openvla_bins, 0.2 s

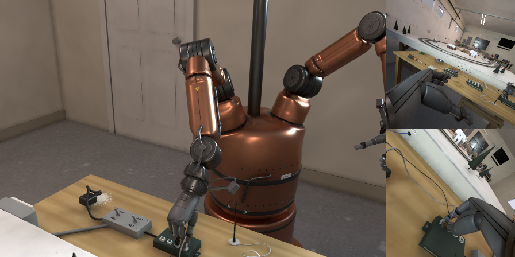R -19 266 868, 0 96 27, -58 22 -79, 0, tips 13 32 104, 13 46 106, 5 38 53, -8 35 48. L 479 68 1010, -90 42 -12, -27 -32 91, 81, tips 13 10 103, 18 -89 104, 3 -89 105, -11 -90 102. Camera 1358, 0 -93 -36

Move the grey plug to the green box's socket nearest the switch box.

128 124 127 128 128 128 0 128 128 128 128 128 128 128 128 128 128 129 127 128 128 128 128 128 128 255 128 128 128 128 128 128 128 128 128 128 128 128
